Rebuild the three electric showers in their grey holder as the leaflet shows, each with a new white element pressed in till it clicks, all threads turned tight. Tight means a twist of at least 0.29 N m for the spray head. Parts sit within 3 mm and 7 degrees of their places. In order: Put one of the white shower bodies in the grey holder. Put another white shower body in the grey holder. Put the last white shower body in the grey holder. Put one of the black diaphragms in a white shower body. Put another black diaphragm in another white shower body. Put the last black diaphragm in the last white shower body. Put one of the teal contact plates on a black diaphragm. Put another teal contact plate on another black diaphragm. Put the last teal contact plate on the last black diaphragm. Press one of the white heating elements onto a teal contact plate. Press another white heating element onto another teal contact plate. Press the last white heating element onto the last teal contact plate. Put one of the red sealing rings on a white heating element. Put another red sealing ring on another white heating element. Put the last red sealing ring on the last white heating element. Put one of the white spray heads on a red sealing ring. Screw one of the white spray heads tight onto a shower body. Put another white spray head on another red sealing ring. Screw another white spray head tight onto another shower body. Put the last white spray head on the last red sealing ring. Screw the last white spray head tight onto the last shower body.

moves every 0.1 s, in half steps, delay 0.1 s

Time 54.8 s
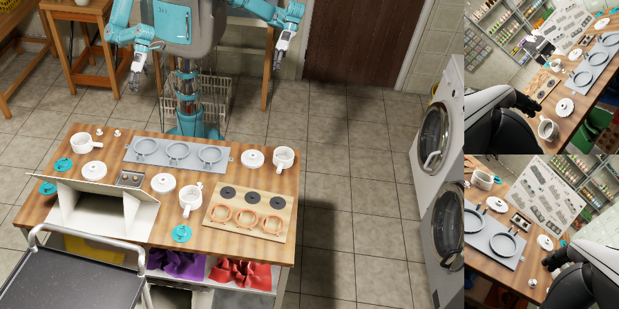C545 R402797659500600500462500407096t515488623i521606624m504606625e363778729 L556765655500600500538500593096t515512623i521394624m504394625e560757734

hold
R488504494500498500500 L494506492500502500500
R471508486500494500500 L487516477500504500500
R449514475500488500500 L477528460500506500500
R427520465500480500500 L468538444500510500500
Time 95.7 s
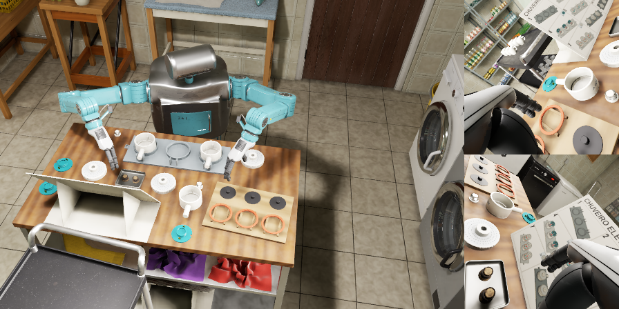C545 R382814555500600500552500414096t515489624i522604625m504605625e329800625 L503814539501600500565499576096t516512623i521394624m504394625e556792610

L405536478498522501500
L405536478500520500500e433508463
L406538477500520500500
L409540478500518500500
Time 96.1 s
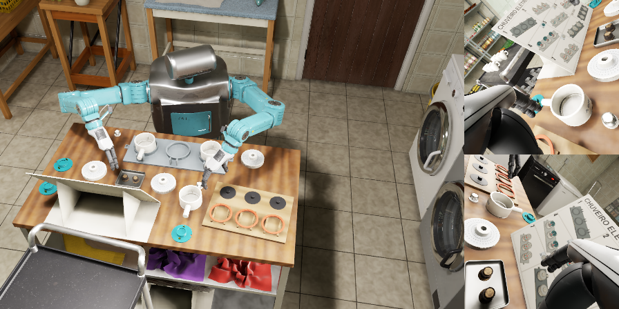C545 R382814555500600500552500414096t515489624i522604625m504605625e329800625 L483822534501600500576499565096t516512623i521394624m504394625e541795601

L417538482498516501500
L428536484498512501500
L448532488500508500500
L464526491500506500500
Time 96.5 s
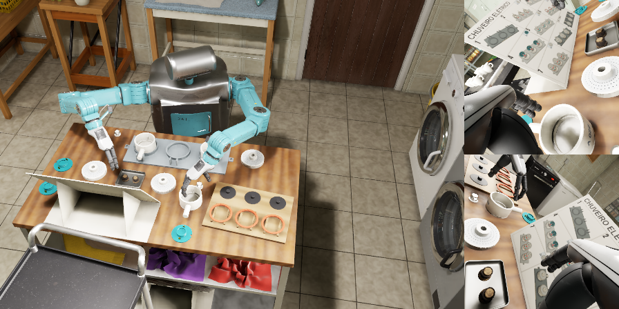C545 R382814555500600500552499414096t515489624i522604625m504605625e329800625 L466830530501600500583499556096t516512623i521394624m504394625e527799597

L484514494
L496504498
L500500500
hold
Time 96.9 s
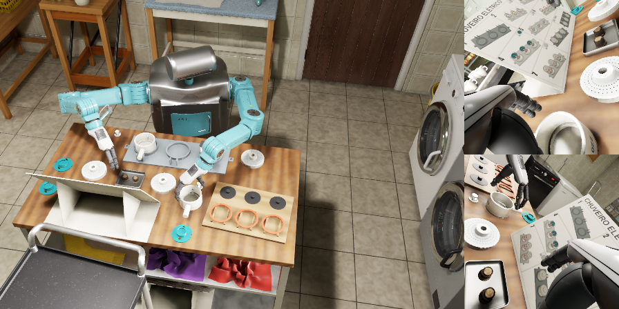C545 R382814555500600500552499414096t515489624i522604625m504605625e329800625 L463833529501600500584499554096t516512623i521394624m504394625e525800596

L500502500
L499514503
L499526503
L500532500
L500532500
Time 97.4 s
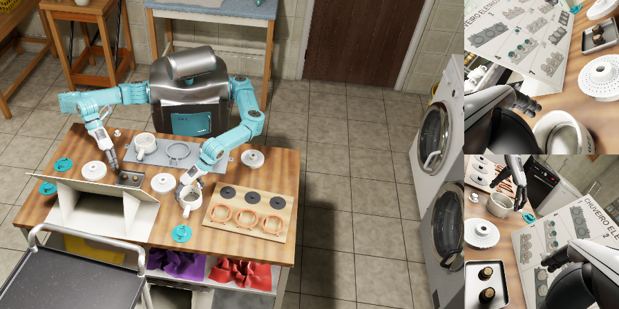C545 R382814555501600500552499414096t515489624i522604625m504605625e329800625 L463837530501600500584500554096t516512623i521394624m504394625e527803596

L500526500e508508502
L500518500
L498508501
hold
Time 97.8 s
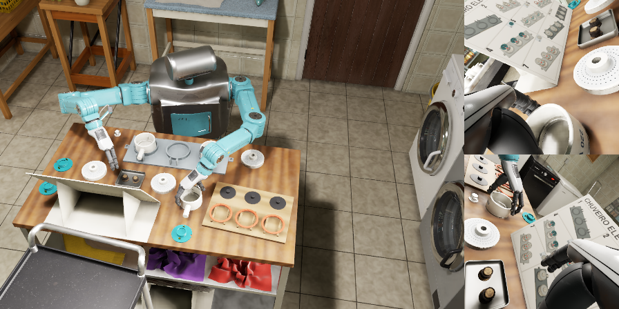C545 R382814555501600500552499414096t515489624i522604625m504605625e329800625 L463841529500600500584500555096t516512623i521394624m504394625e527804596

hold
Lt500493501i500502501m500503500
Lt500491501i500508501m500508500
Lt499491501i500511501m500511500
Lt499498500i500501500m500505500
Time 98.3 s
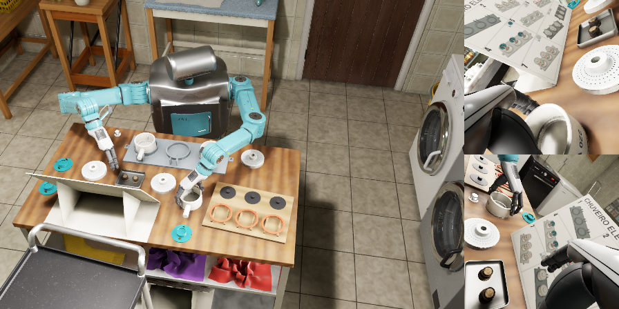C545 R382814555501600500552499414096t515489624i522604625m504605625e329800625 L463842530501600500584499554090t516506624i521401625m504401625e528804596

Lt500497501i500499500m501500500
Lt501485502i500507502m500502500
Lt501474501i499518502m500506500
Lt501467500i499523502m500511500
hold
Lt501468499i499521502m500511500
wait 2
L500498500
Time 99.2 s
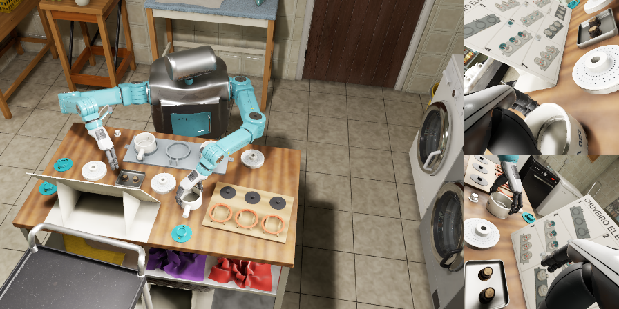C545 R382814555501600500552499414096t515489624i522604625m504605625e329800625 L463842530501600500584499554085t516502624i521402625m503403625e528804596

L500486500
L499472503
L496454512
L494442526
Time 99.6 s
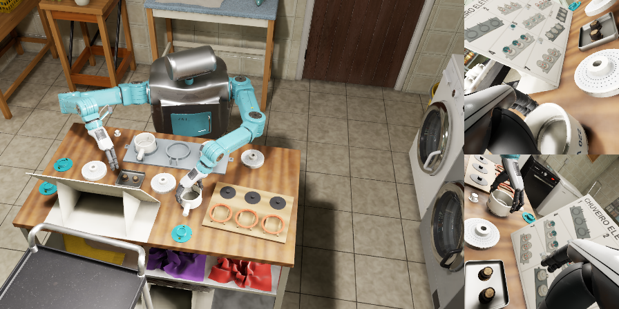C545 R382814555501600500552499414096t515489624i522604625m504605625e329800625 L462836531501600500584499554085t516502624i521402625m503403625e527802596

L488444552
L480452577e539466514
L477466594e548468520
L473480601e543474519
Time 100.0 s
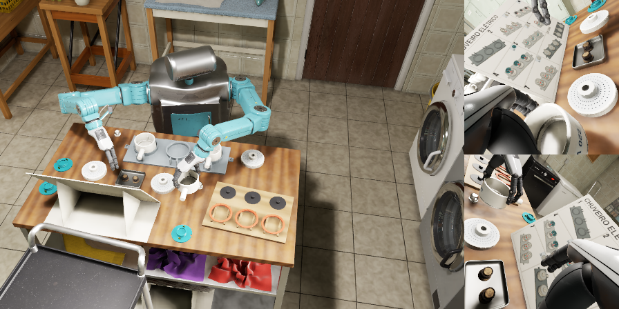C545 R382814555501600500552499414096t515489624i522604625m504605625e329800625 L459827543501600500584500555085t516502624i521402625m503403625e532797598

L472490604e536482517
L472496607e527480515
L472500607e522480514
L474500606e511476512
